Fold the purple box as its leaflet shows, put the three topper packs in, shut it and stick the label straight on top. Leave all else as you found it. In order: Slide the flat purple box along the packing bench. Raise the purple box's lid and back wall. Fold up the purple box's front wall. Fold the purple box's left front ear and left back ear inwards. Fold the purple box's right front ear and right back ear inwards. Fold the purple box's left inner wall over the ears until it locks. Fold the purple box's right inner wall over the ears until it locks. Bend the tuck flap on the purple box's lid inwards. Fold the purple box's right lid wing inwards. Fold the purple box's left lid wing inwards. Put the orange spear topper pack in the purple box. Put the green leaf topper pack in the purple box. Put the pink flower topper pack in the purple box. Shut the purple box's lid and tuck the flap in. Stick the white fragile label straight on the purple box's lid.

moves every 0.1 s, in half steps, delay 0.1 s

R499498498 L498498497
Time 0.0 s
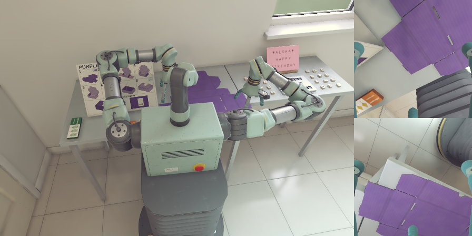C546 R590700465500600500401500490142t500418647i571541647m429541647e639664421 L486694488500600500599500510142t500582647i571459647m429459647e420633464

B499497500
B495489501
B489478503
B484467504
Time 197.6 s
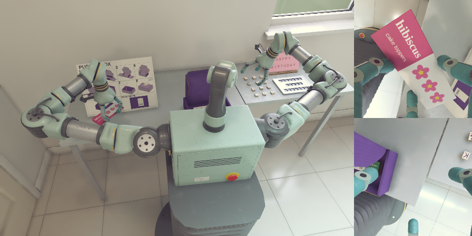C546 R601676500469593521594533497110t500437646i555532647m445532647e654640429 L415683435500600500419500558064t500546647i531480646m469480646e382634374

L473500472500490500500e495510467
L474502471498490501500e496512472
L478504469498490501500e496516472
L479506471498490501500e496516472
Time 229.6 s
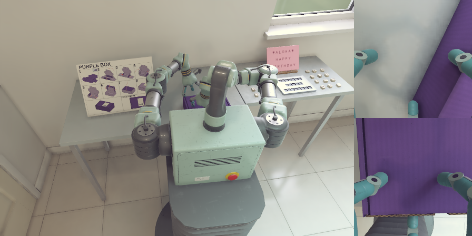C546 R531710471494594535593518467080t500451647i541523647m459524647e602653464 L523720513531595489587468463110t500563646i555469647m445468647e473657456

R507444493501500497500 L487412513t500488500i489506500m510506500
R512420492 L473376510
R517420496500502500500 L458374494t500491500i489506500m510506500
R526438529504504514500m499501501 L436386475503500501500t500496500i489506500m510506500
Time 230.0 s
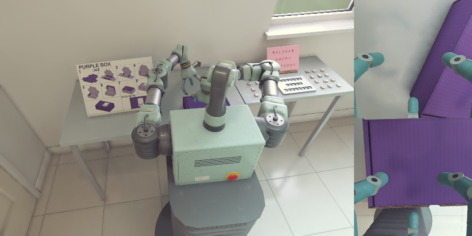C546 R532700471495593535593517467079t500451647i541523647m460523646e603646464 L520704515531595490587468463088t500552646i545474646m454474647e472647456

R537462564509508525500 L419402460504500502500t500497500i490506500m510506500
R553484589512512530500 L416424440506500506500t500496500i490506500m510506500
R563494593511514528500 L426442426507498510500t500491500i490506500m511506500
R575498590512516526500 L437456410511496514500t500488500i496502500m505502500
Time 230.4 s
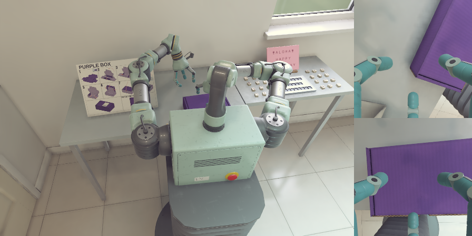C546 R540695483484590541587533463080t500452647i541524647m458524647e619649458 L506690507528596493588471463067t500547646i533481647m466481647e450638453

R582500585514518525500 L443466394515494519500t500488500i496502500m505502500e387476459
R590502584517518522500 L447472382519494521500t500498500i496502499m504502499e394482454
R598502582519518521500 L453478373521494525500t500491498i484509495m516510495
R604500580522516519500 L460482369524494525500t500498500i499501500m501501500
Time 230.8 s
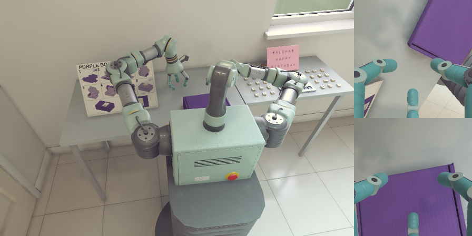C546 R554695498476583550578547458080t500452647i541524647m458524647e634656448 L497685489517599504592486464050t500537646i526485646m473484646e431634445

R609500580524514518500 L464490364525492527500t500488497i490506496m511506496
R608498578528508518500 L472494387520494523500t500500501i507496502m494496502
R608496578533504517500 L482496428511496514500
R608494575539500515500
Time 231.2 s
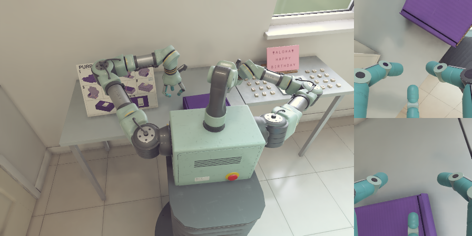C546 R572695512471572563570561462080t500452647i541524647m458524647e647662436 L491684471503598517594503467043t500532646i525486645m475485646e423629439

R612490570544496512500
R617488563548490507500
R621484550553486504500
R609482532550484501500
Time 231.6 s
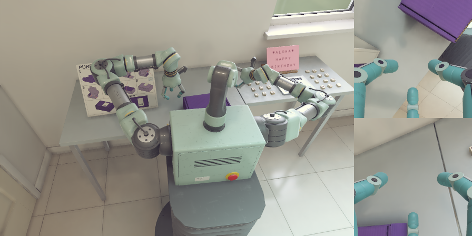C546 R592694525464552578567572482080t500452647i541524647m458524647e656666423 L491684470502599517594503467049t500533646i528484646m472484646e423629439

R585484514544484498500
R560486501536486496500
R546490497530486495500
R537492495526486495500
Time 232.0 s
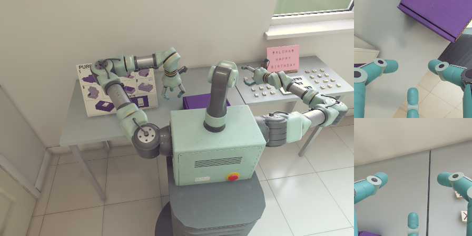C546 R605691527458534584569572505080t500452647i541524647m458524647e661665414 L491683470502599517594503467049t500533646i528484646m472484646e423629439

R537490498523488495500e512460492
R527490497520492494500
R520492494516494495500e504438509 Le500500500
R513496487512492497500e502438511
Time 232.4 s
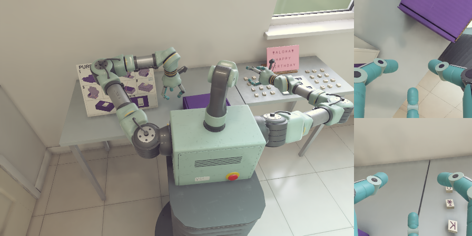C546 R610690526454525585570569518080t500452647i541524647m458524647e663659412 L491684470502599517594503467049t500533646i528484646m472484646e423628439

R512496485511492498500e501446509
R512498482509490496500e502460503
R510500482508490497500e499482503
R507500486507490496500e499490503
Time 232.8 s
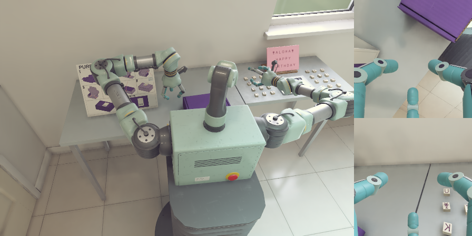C546 R612690525450521584570566525080t500452647i541524647m458524647e664652413 L491684470502599517594503467049t500533646i528484646m472484646e423628439

R507498488509492496500e499496503
R507498488509492496500
R508498490509492496500
R510498489509492496500
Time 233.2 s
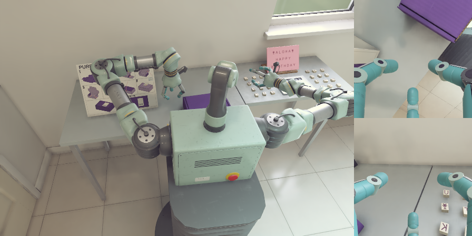C546 R614690523446518582570563533080t500452647i541524647m458524647e664651412 L491684470502599517594503467049t500533646i528484646m472484646e423628439

R510498482513488494500
R513506461526474488500
R513510446533464485500
R510510453526470488500
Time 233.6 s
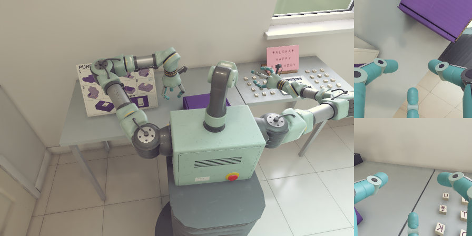C546 R616691518437511577569555548080t500452647i541524647m458524647e664652410 L491684470502599517594503467049t500533646i528484646m472484646e423628439

R501504473513482494500
hold
hold
hold
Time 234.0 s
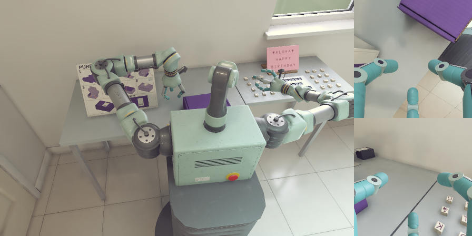C546 R616692515432509573566550556080t500452647i541524647m458524647e664652410 L491684470502599517594503467049t500533646i528484646m472484646e423628439

hold
hold
hold
R498494497
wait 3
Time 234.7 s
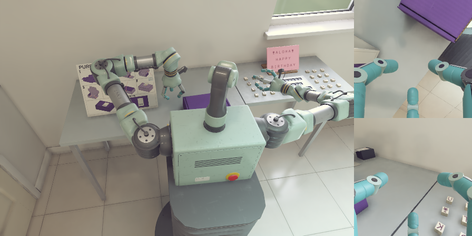C546 R616692515432509573566550556080t500452647i541524647m458524647e665652410 L491684470502599517594503467049t500533646i528484646m472484646e423628439

hold
B501502505
B503507515
B506514530
B508522545
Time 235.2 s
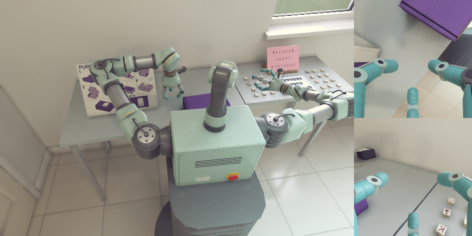C546 R609692518429509570564550558080t500452647i541524647m458524647e660652416 L486683469501599517595504470049t500533646i528484646m472484646e417628435

B510528558
B511533568
B513536575
B513538579
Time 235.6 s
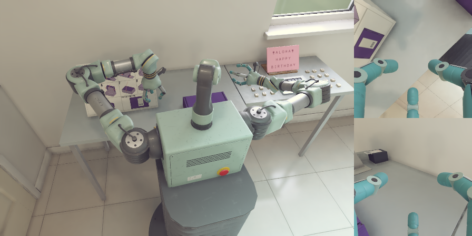C546 R565691533418509556552550569080t500452647i541524647m458524647e635652442 L452684463499599517599503488049t500533646i528484646m472484646e392629417

B513538580
B512538579
B512536575
B511532567
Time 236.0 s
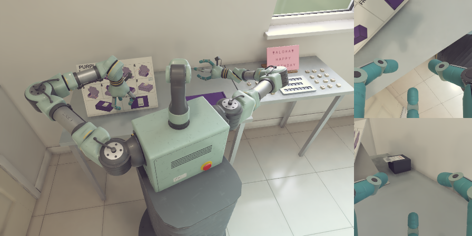C546 R517692540408509539538550578080t500452647i541524647m458524647e599652466 L421684450495599516600503507049t500533646i528484646m472484646e368628390

B510526557
B508521544
B505514530
B502507514
